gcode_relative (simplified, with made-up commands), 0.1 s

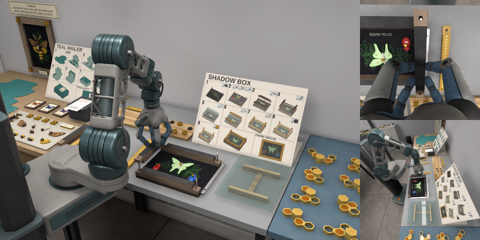R 406 -16 85, 0 0 -100, 49 87 0, 33, tips 0 -25 157, 27 0 157, 0 27 156, -26 0 156. Base. Camera -377 -940 846, 62 62 -48, 69 -72 -4

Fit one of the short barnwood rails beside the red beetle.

G91 G1 X-0.2 Y-0.1 Z-4.1 A0.0 B0.0 C0.0 S18.3
